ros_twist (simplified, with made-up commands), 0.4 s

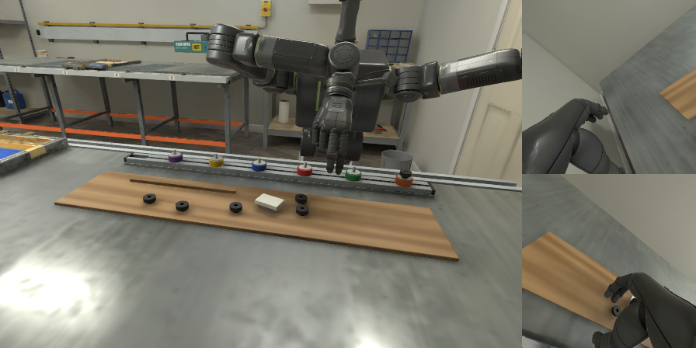R 552 -7 85, -1 1 -100, 99 -10 -1, 56, tips 15 11 125, 24 82 125, 6 82 125, -10 40 66, -22 39 59. L 504 383 332, 0 0 -100, -100 0 0, 96, tips 15 12 123, 21 -106 124, 4 -106 125, -13 -107 122, -28 -104 102. Base. Camera 1186 -51 337, -89 -17 -42, -20 98 2

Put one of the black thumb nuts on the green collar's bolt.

right_twist: {linear: {x: 0.168, y: -0.107, z: -0.006}, angular: {x: -0.01, y: -0.01, z: -0.58}}
right_gripper: {position: 0.049}
right_thumb: {thumb_x: 0.000, thumb_y: 0.016, thumb_z: 0.000}
right_index: {index_x: 0.000, index_y: -0.008, index_z: 0.000}
right_middle: {middle_x: 0.000, middle_y: -0.012, middle_z: 0.000}
right_ring: {ring_x: 0.000, ring_y: 0.000, ring_z: 0.000}
right_little: {little_x: 0.000, little_y: 0.000, little_z: -0.003}
left_twist: {linear: {x: 0.000, y: 0.000, z: 0.000}, angular: {x: 0.00, y: 0.00, z: 0.00}}
left_gripper: {position: 0.096}
left_thumb: {thumb_x: 0.000, thumb_y: 0.000, thumb_z: 0.000}
left_index: {index_x: 0.000, index_y: 0.000, index_z: 0.000}
left_middle: {middle_x: 0.000, middle_y: 0.000, middle_z: 0.000}
left_ring: {ring_x: 0.000, ring_y: 0.000, ring_z: 0.000}
left_little: {little_x: 0.000, little_y: 0.000, little_z: 0.000}
cmd_vel: {linear: {x: 0.000, y: 0.000}, angular: {z: 0.000}}
